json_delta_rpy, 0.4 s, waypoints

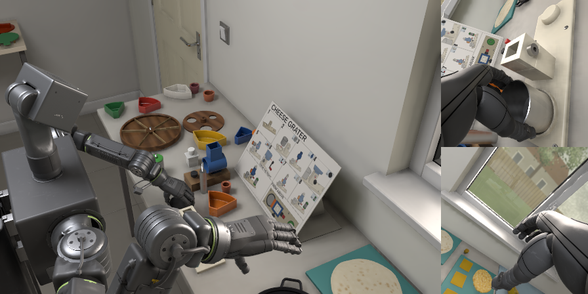R 329 -473 572, 42 -3 -91, 90 -7 42, 72, tips 13 -3 105, 18 82 105, 3 81 105, -10 82 102, -24 82 89. L 423 223 61, 18 8 -98, -70 71 -7, 64, tips 13 -1 104, 18 -78 105, 3 -78 105, -11 -73 102, -23 -74 92. Base. Camera 48 -899 1151, 35 73 -59, 90 -44 -2

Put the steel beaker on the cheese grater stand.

{"right": {"position": {"x": -0.3, "y": 0.4, "z": -0.2}, "grip": 0.88, "thumb": {"thumb_x": 0.2, "thumb_y": 0.4, "thumb_z": -0.1}, "index": {"index_x": -0.1, "index_y": -0.5, "index_z": -0.2}, "middle": {"middle_x": 0.0, "middle_y": 0.0, "middle_z": 0.5}, "ring": {"ring_x": 0.0, "ring_y": -0.2, "ring_z": 0.0}, "little": {"little_x": 0.0, "little_y": 0.0, "little_z": 0.4}}, "left": {"position": {"x": 0.7, "y": -0.5, "z": -0.4}, "rotation": {"roll": 0.0, "pitch": -0.1, "yaw": 0.0}, "grip": 0.85, "thumb": {"thumb_x": 0.0, "thumb_y": 2.6, "thumb_z": -0.3}, "index": {"index_x": -0.1, "index_y": -3.0, "index_z": -0.1}, "middle": {"middle_x": 0.3, "middle_y": -2.7, "middle_z": -0.2}, "ring": {"ring_x": 0.3, "ring_y": -3.5, "ring_z": 0.0}, "little": {"little_x": 0.0, "little_y": -0.7, "little_z": 0.1}}, "base": {"forward": 0.1, "left": 0.4, "turn_left": 0.0}}
